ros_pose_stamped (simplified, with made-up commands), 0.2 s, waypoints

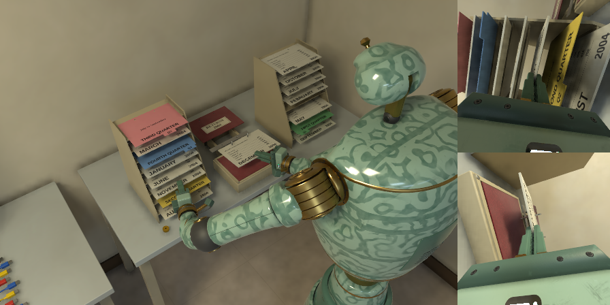R 553 3 902, 93 35 -12, 13 0 99, 3. L 596 332 914, 94 -33 1, 0 -1 -100, 4. Base. Camera -390 722 2041, 62 -38 -69, -57 -82 -6
right_pose: {position: {x: 0.5529, y: 0.0034, z: 0.9021}, orientation: {x: 0.439, y: 0.607, z: 0.553, w: 0.365}}
right_gripper: {position: 0.0034}
left_pose: {position: {x: 0.5965, y: 0.3324, z: 0.9143}, orientation: {x: -0.411, y: 0.572, z: -0.582, w: 0.406}}
left_gripper: {position: 0.0037}
base: {forward: 0.0000, left: 0.0000, turn_left: 0.000}

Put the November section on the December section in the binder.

right_pose: {position: {x: 0.5524, y: 0.0039, z: 0.8758}, orientation: {x: 0.438, y: 0.607, z: 0.553, w: 0.366}}
right_gripper: {position: 0.0000}
left_pose: {position: {x: 0.5965, y: 0.3321, z: 0.9176}, orientation: {x: -0.411, y: 0.572, z: -0.582, w: 0.406}}
left_gripper: {position: 0.0000}
base: {forward: 0.0000, left: -0.0001, turn_left: 0.000}
